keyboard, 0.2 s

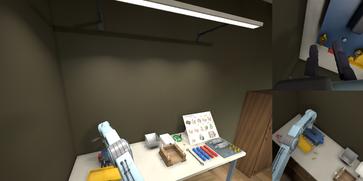R -280 638 701, -14 97 20, 69 24 -68, 25. Base. Camera 772, 0 21 98, 100 0 0

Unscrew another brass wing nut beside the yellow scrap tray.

> a8 f10 w3 j1
